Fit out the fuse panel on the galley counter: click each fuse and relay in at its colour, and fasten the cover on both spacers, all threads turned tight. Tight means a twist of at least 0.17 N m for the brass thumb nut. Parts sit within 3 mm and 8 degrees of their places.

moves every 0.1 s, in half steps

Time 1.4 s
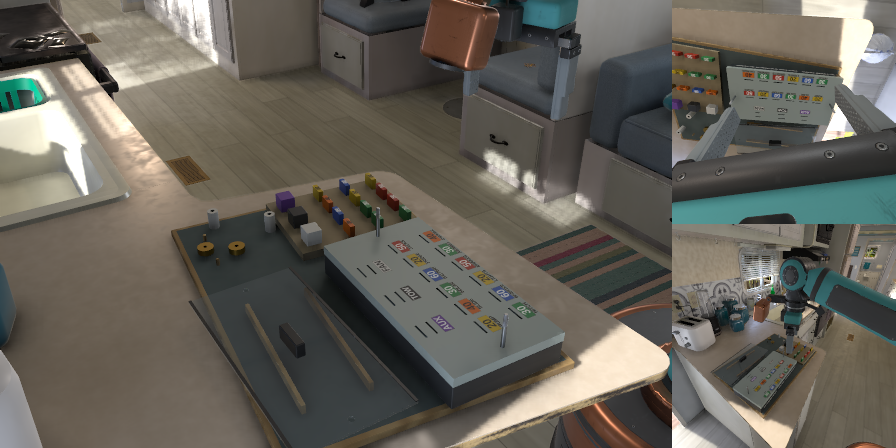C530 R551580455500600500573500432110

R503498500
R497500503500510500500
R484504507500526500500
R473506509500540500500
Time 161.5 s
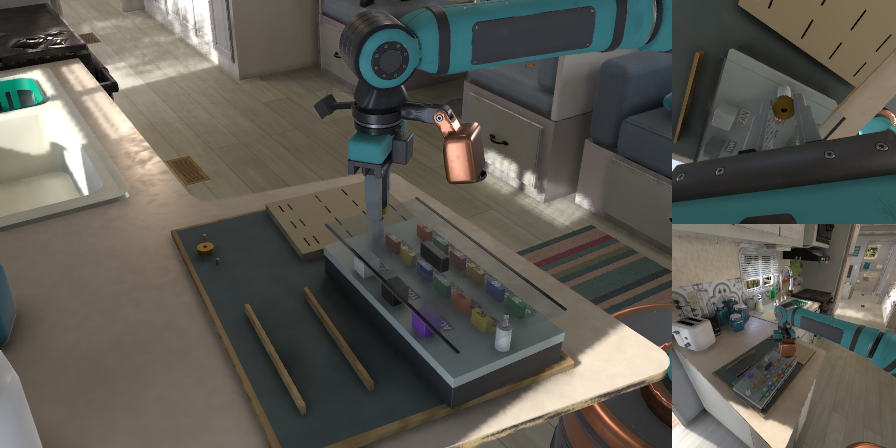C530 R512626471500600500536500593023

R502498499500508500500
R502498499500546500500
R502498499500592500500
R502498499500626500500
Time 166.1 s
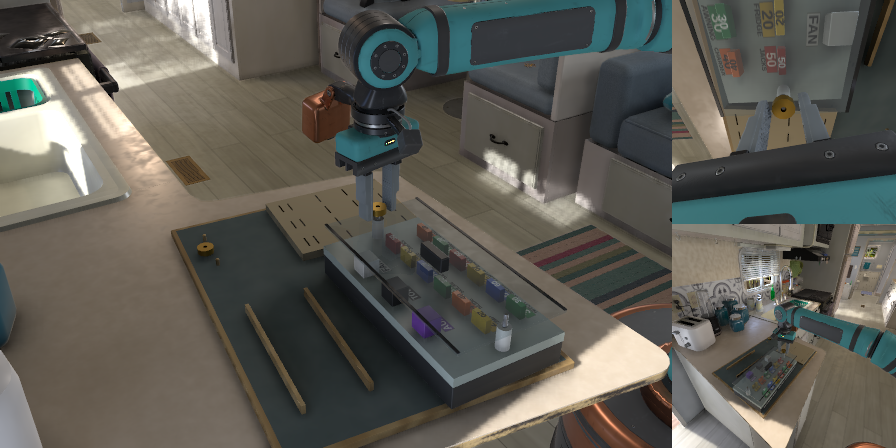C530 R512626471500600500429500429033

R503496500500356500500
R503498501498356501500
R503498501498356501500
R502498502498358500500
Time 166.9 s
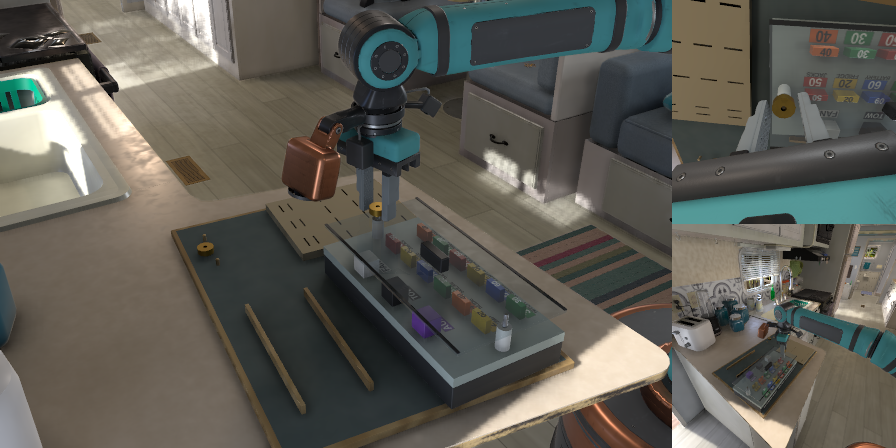C530 R512626471500600500570500429033

R503498500500356500500
R503498501499356498500
R504498501499356498500
R504496500500356498500
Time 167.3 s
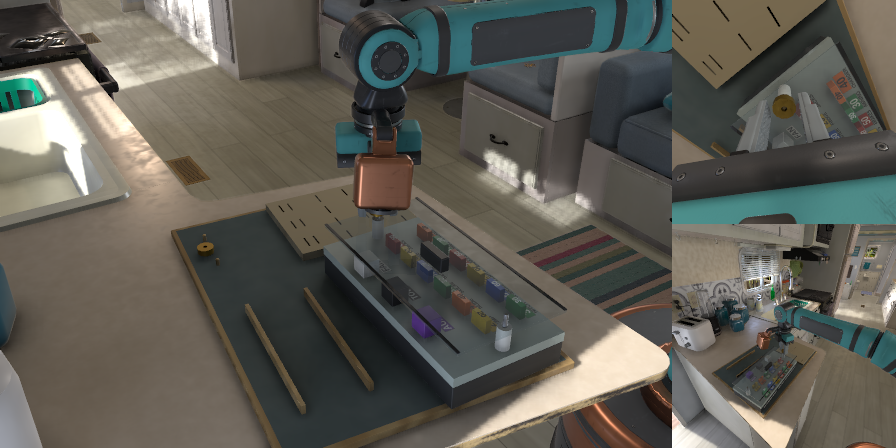C530 R512626471500600500599500514033

R504496501500364500500
R502496501500402500500
hold
hold
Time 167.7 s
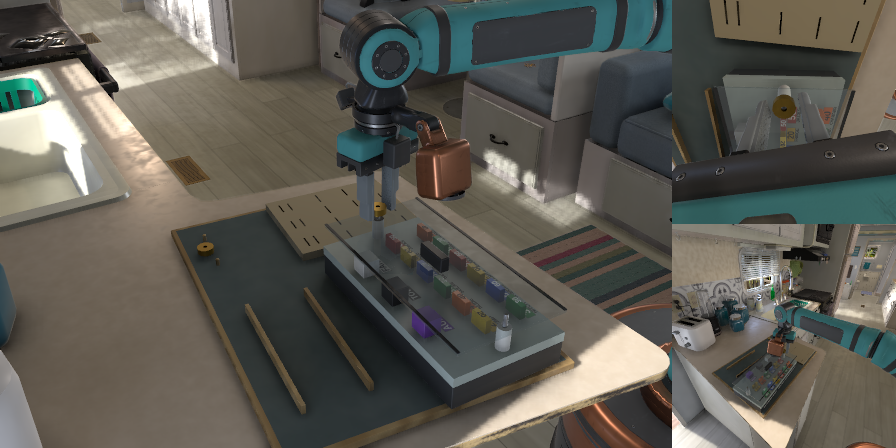C530 R512626471500600500572500570033

hold
hold
R504496499500500500467
hold
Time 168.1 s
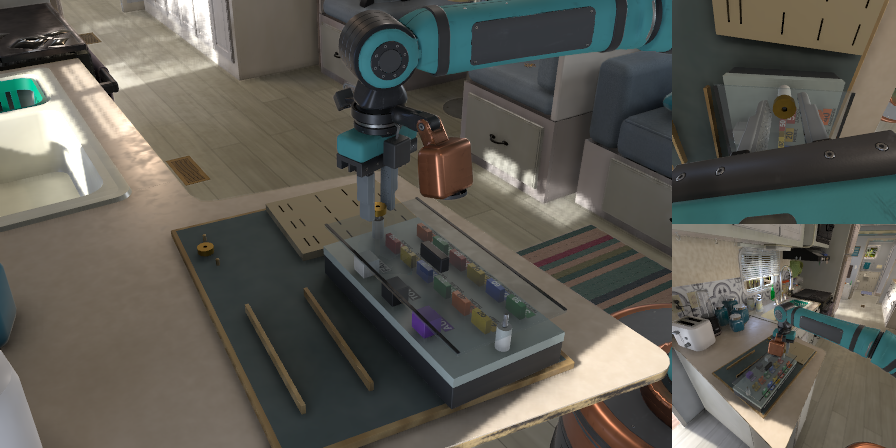C530 R512626471500600500571500571025

hold
R503498500
R503498500500508500500
R503498500500546500500
R503498500500592500500
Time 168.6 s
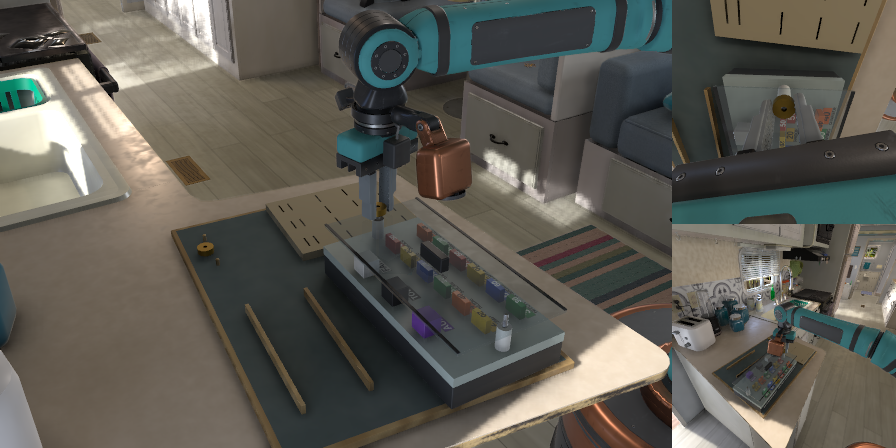C530 R512626471500600500575500566024

R503498500499626502500
R503498499499638502500
R503498499499642502500
R502498498500644500500
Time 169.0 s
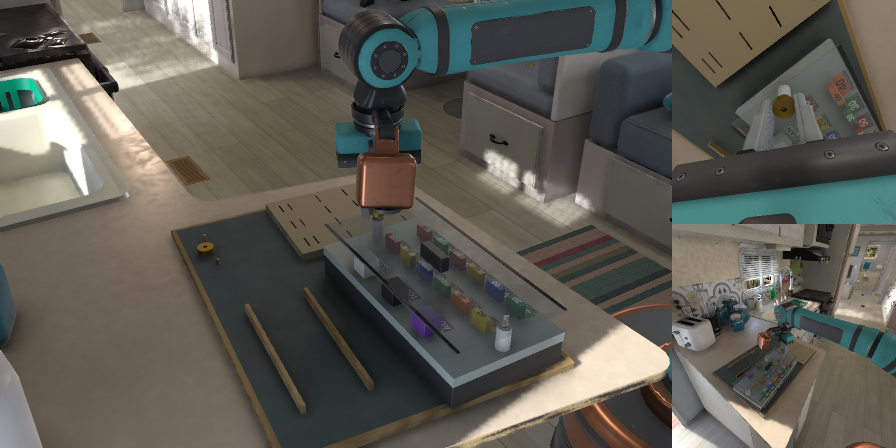C530 R512626471500600500600500507024

R502498500500644502500
R502498500500644502500
R502498499501644502500
R503498500501644502500
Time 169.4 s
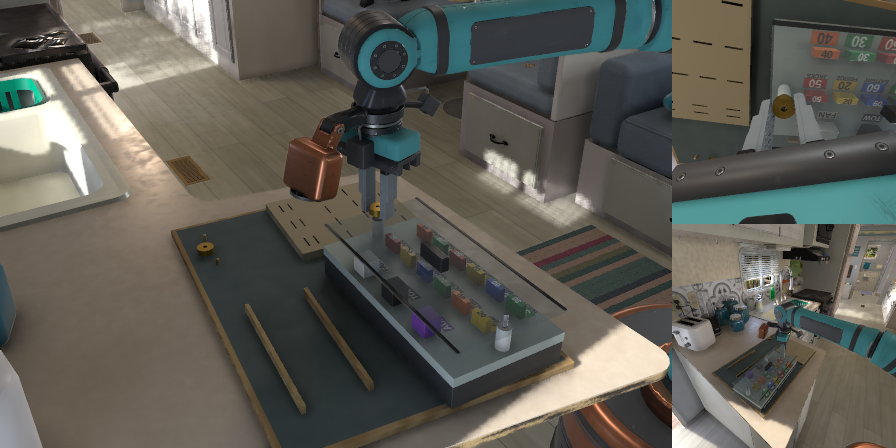C530 R512626471501600500564500424024

R503498500502644501500
R503498499502644501500
R502498499502644501500
R502498500502644500500
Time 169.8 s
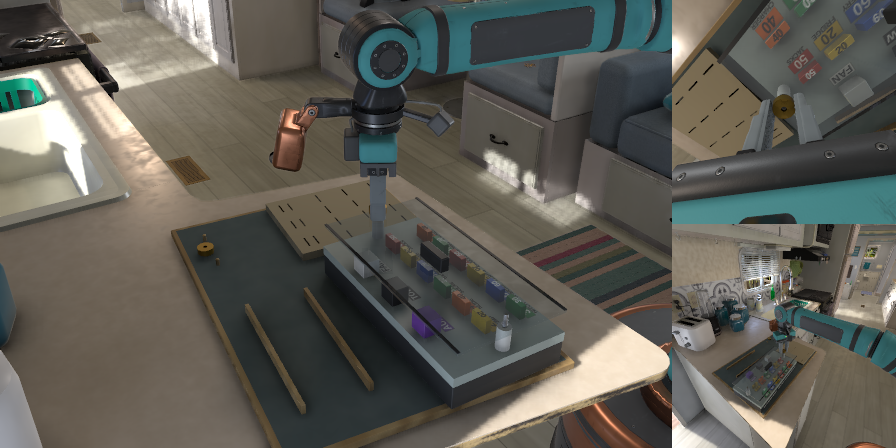C530 R512626471500600500497500400024

R502498500502644500500
R502498499502644499500
R503498501503644501500
R503498500501644501500
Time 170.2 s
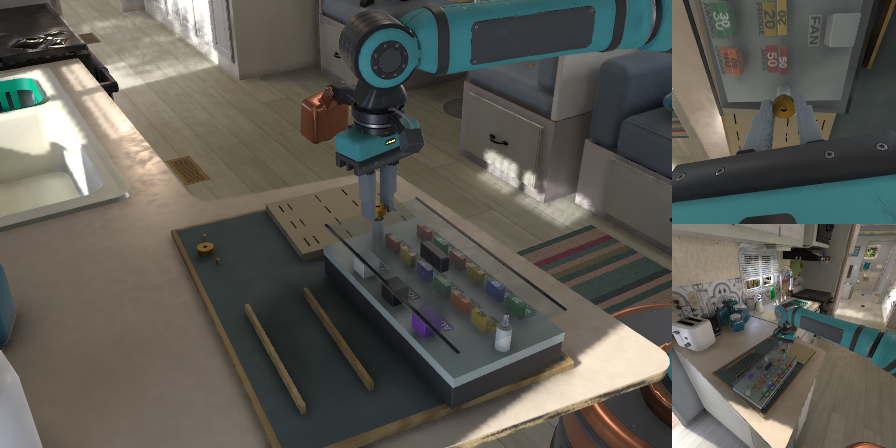C530 R512626471500600499424500435024

R503498499502644501500
R503498499500644500500
R502498498500644500500
R502498500500644500500
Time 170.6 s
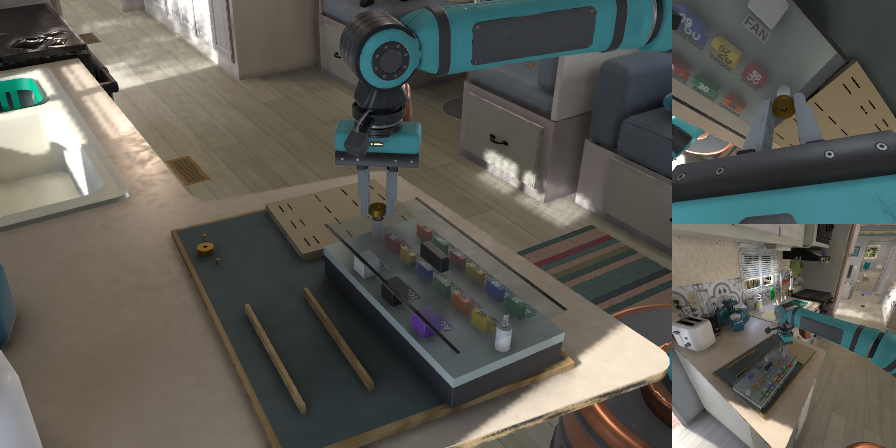C530 R512626471500600500403500523024

R502498500500642500500
R502498499500636500500
R503498500500598500500
R503498500
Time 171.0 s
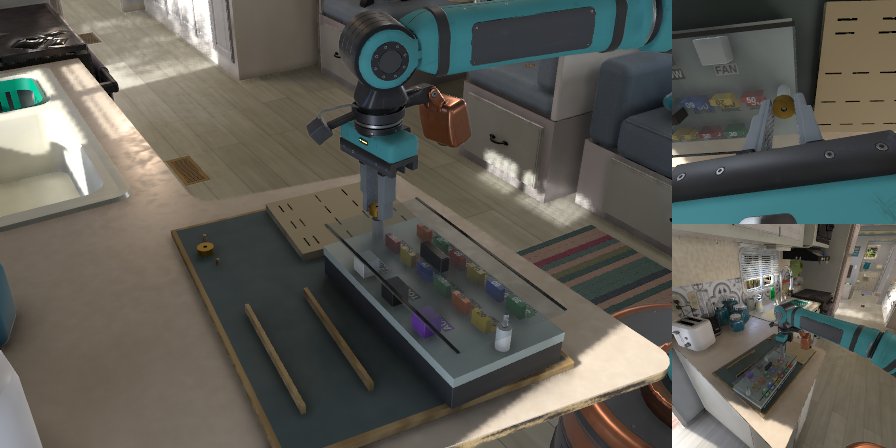C530 R512626471500600500446500584024

hold
hold
hold
hold
R503498499500500500510
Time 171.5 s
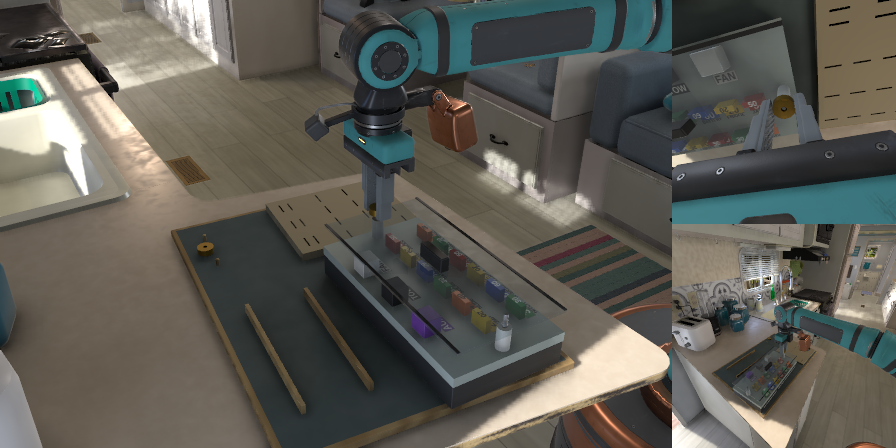C530 R512626471500600500453500588024

R503498499500500500509
hold
hold
R504496502500478500500
R504496502500436500500
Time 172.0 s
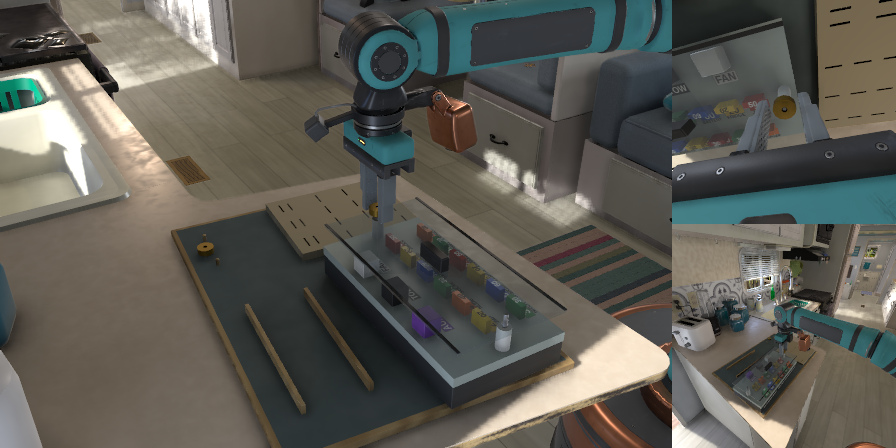C530 R512626471500600500451500587033

R503496499500398500500
R503496499500376500500
R503496500500370500500
R503496500500368500500
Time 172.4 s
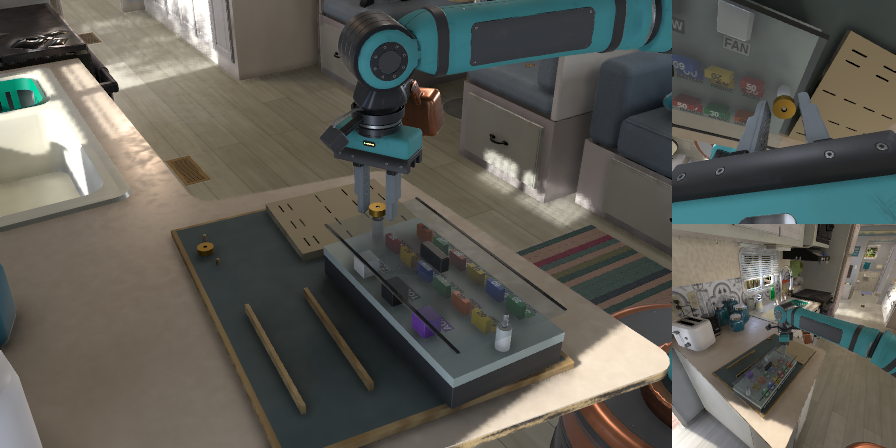C530 R512626471500600500413500550033

R503496501498366501500
R504496499498366500500
R504498500500366500500
R504498501500368502500
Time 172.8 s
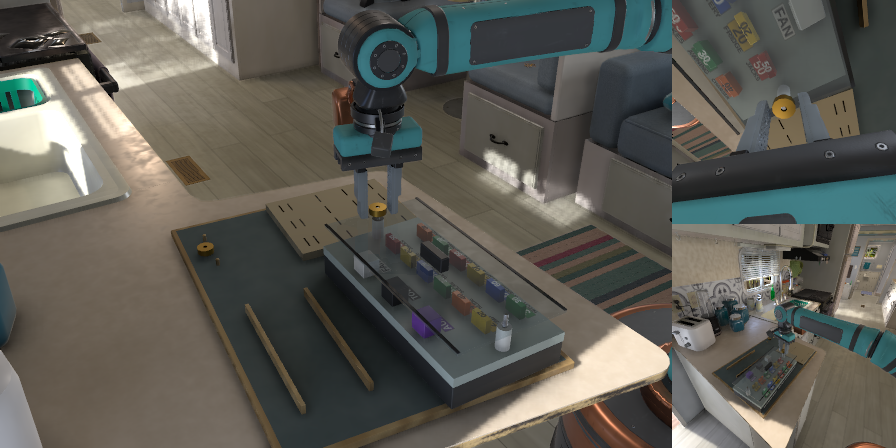C530 R512626471501600500403501475033

R503498499499368502500
R503496499499368502500
R503496500500368500500
R503496500500368500500
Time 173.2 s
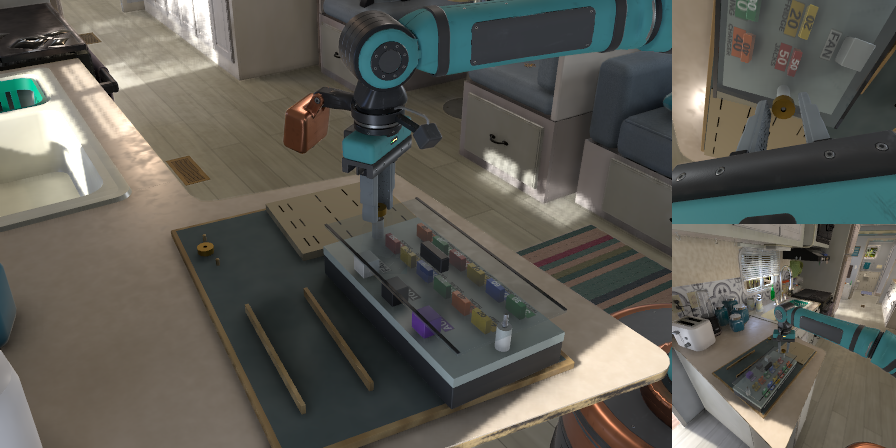C530 R512626471500600500456500410033

R503498501500368500500
R502498501500366500500
R502498500500366500500
R502496500498366500500
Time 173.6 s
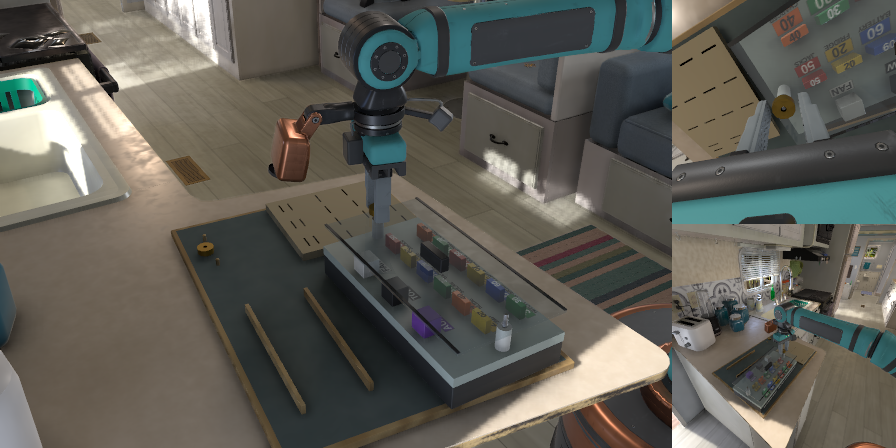C530 R512626471500600501532500405033

R502496501498368499500
R503496502498368499500
R504496501499368502500
R504496499498368501500
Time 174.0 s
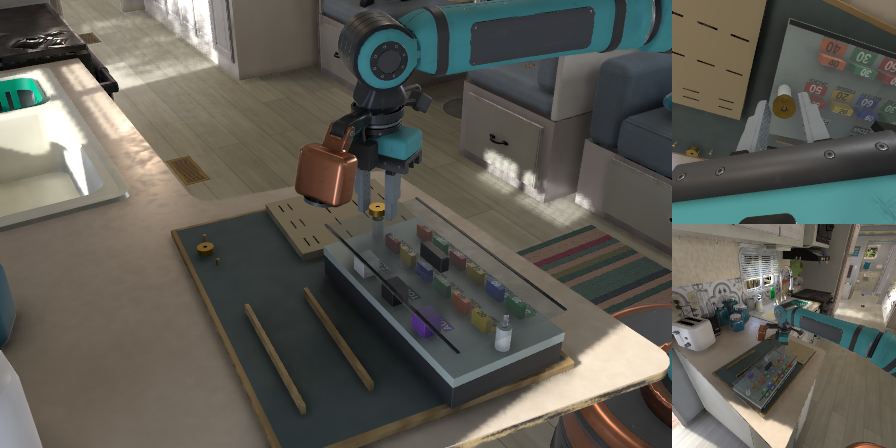C530 R512626471500600500584500445033

R504496498500368500500
R502498499500368500500
R502498500500366500500
R502498500500366500500
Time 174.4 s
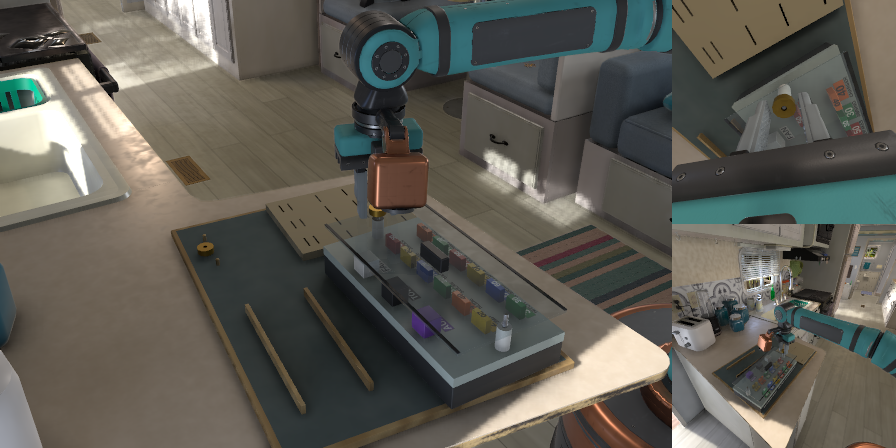C530 R512626471500600500596500528033

R504496501500390500500
R503498499501432498500
hold
R503498500
